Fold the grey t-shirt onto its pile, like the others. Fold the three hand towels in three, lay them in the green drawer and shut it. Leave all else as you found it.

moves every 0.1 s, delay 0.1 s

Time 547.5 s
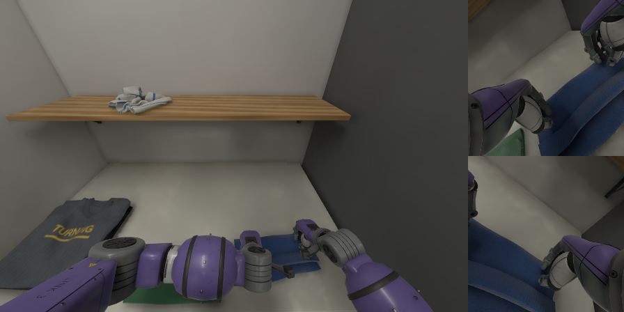C534 R561648323500600504494496600011t515534624i521559625m504559625r488557622e588603226 L516648313500600505501505400002t516461623i521445624m504443624r487443622e441590280 E500534

R500514501t501509497i500495499m500498499 L501514501t500498500i500502499
R500513499t500501500i500499500m501500500 L501513499t500503501i500499500m500499500
R500510498t500502500m500499500r500495500 L501510498t500496499i500502499m500502499
R500506497t501506498i500497499m500498499 L500507496t500504502i500498502m500499501
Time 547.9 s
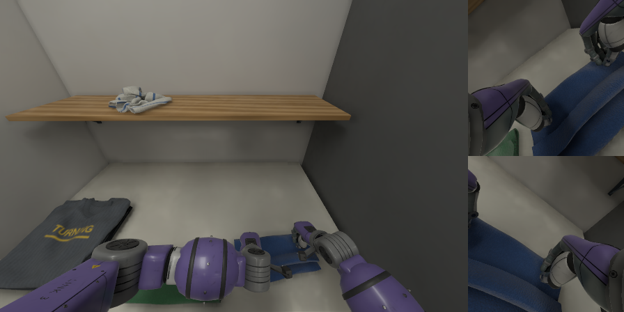C534 R561654323500600504495496600000t516541623i521554625m504556625r488557622e586604226 L517653313500600505500505400000t515459623i521446624m504445625r487443622e442591279 E500534

R500503496t501513495i499494497m500496498 L501503495t500499500i500499500m500501500
R501501494t501510497i500495498m500497499 L501500494t500503501i500498501m500499501
R501500492t501505498i500497499r500499500 L501500493
R502500490t501503499 L501500490t500502501
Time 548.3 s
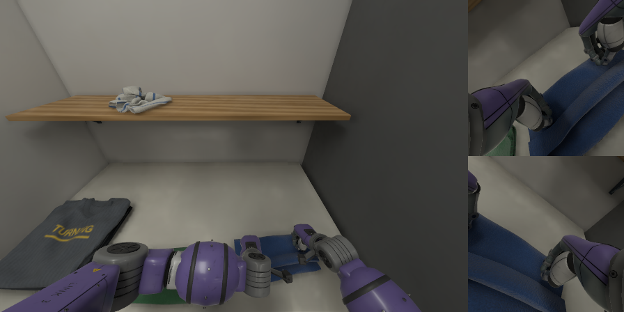C534 R561655322500600504494496600000t515545622i521554624m504553623r488552622e586604224 L517655312500600505501505400000t515460624i521445625m504445625r487443622e443592278 E500534

R501500489t500493503i500501501m500503502r500505500 L501500489
R501500487r500505500 L502500487
R501500486t500494502 L502500486e502501498
R502500486 L502500486
